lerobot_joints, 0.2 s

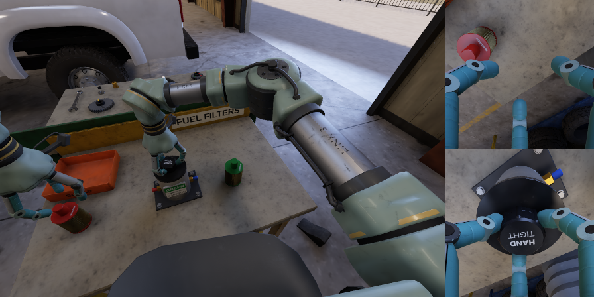R joints 99 -6 -103 74 -106 94 12, 490 115 158, 0 0 -100, -79 -61 0, 40, tips 0 -27 145, 27 13 145, -24 13 145. L joints 98 72 -86 127 -122 121 -75, 366 346 223, 0 0 -100, 0 -100 0, 61, tips 0 46 147, 30 -17 147, -30 -17 147. Torso joints 392. Base. Camera 107 -7 608, 69 -10 -72, -15 -99 0
{"right_j1.pos": 98.9, "right_j2.pos": -5.7, "right_j3.pos": -103.4, "right_j4.pos": 74.4, "right_j5.pos": -105.8, "right_j6.pos": 93.9, "right_j7.pos": 12.0, "right_grip.pos": 28, "right_thumb_x.pos": 0.0, "right_thumb_y.pos": -27.1, "right_thumb_z.pos": 144.6, "right_index_x.pos": 27.1, "right_index_y.pos": 13.1, "right_index_z.pos": 145.4, "right_middle_x.pos": -23.7, "right_middle_y.pos": 12.9, "right_middle_z.pos": 144.8, "left_j1.pos": 98.0, "left_j2.pos": 71.5, "left_j3.pos": -85.6, "left_j4.pos": 127.0, "left_j5.pos": -122.5, "left_j6.pos": 121.3, "left_j7.pos": -75.2, "left_grip.pos": 43, "left_thumb_x.pos": 0.0, "left_thumb_y.pos": 46.1, "left_thumb_z.pos": 147.0, "left_index_x.pos": 29.8, "left_index_y.pos": -17.2, "left_index_z.pos": 147.0, "left_middle_x.pos": -29.8, "left_middle_y.pos": -17.2, "left_middle_z.pos": 147.0, "t1.pos": 392.0, "forward.pos": 0.0, "left.pos": 0.0, "turn_left.pos": 0.0}

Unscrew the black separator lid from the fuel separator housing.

{"right_j1.pos": 100.6, "right_j2.pos": -6.0, "right_j3.pos": -105.6, "right_j4.pos": 74.6, "right_j5.pos": -102.8, "right_j6.pos": 91.9, "right_j7.pos": -23.0, "right_grip.pos": 18, "right_thumb_x.pos": 0.0, "right_thumb_y.pos": 1.0, "right_thumb_z.pos": 129.6, "right_index_x.pos": -12.0, "right_index_y.pos": -9.6, "right_index_z.pos": 117.1, "right_middle_x.pos": 15.5, "right_middle_y.pos": 0.3, "right_middle_z.pos": 119.8, "left_j1.pos": 98.0, "left_j2.pos": 71.5, "left_j3.pos": -85.6, "left_j4.pos": 127.1, "left_j5.pos": -122.5, "left_j6.pos": 121.3, "left_j7.pos": -75.2, "left_grip.pos": 33, "left_thumb_x.pos": 0.0, "left_thumb_y.pos": 33.3, "left_thumb_z.pos": 147.0, "left_index_x.pos": 25.2, "left_index_y.pos": -14.8, "left_index_z.pos": 147.0, "left_middle_x.pos": -25.2, "left_middle_y.pos": -14.8, "left_middle_z.pos": 147.0, "t1.pos": 392.1, "forward.pos": 0.0, "left.pos": 0.0, "turn_left.pos": 0.0}
